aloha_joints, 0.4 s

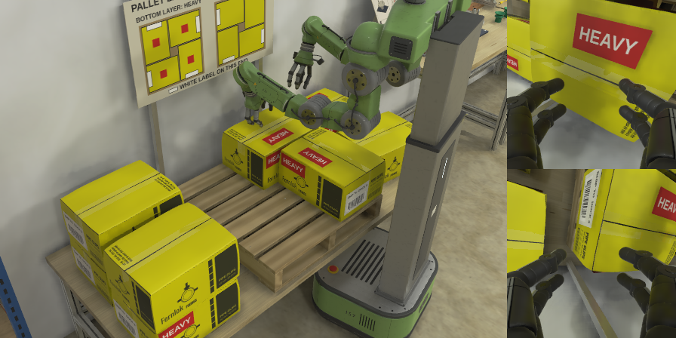R joints 16 6 66 32 80 -141 -45, 556 -219 377, 0 41 -91, -2 91 41, 63, tips 18 -38 147, 18 41 147, -18 41 147, -18 -45 147. L joints -3 -1 70 38 72 -129 -33, 550 75 374, 1 -43 -90, -2 90 -43, 65, tips 19 40 148, 18 -41 147, -18 -41 147, -18 45 146. Torso joints 645. Base. Camera -509 1670 1529, 46 -66 -60, -82 -57 0
[-0.049, -0.026, 1.214, 0.661, 1.259, -2.253, -0.578, 0.52, 0.019, 0.040, 0.148, 0.018, -0.041, 0.147, -0.018, -0.041, 0.147, -0.018, 0.045, 0.146, 0.273, 0.110, 1.147, 0.554, 1.390, -2.454, -0.792, 0.50, 0.018, -0.038, 0.147, 0.018, 0.041, 0.147, -0.018, 0.041, 0.147, -0.018, -0.045, 0.147, 0.645, 0.000, 0.000, 0.000]

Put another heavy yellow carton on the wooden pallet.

[-0.048, -0.038, 1.224, 0.667, 1.263, -2.259, -0.576, 0.52, 0.019, 0.040, 0.148, 0.018, -0.041, 0.147, -0.018, -0.041, 0.147, -0.018, 0.045, 0.147, 0.273, 0.102, 1.158, 0.556, 1.395, -2.458, -0.786, 0.50, 0.019, -0.038, 0.147, 0.018, 0.042, 0.147, -0.018, 0.041, 0.147, -0.018, -0.045, 0.147, 0.645, 0.015, -0.094, -0.116]
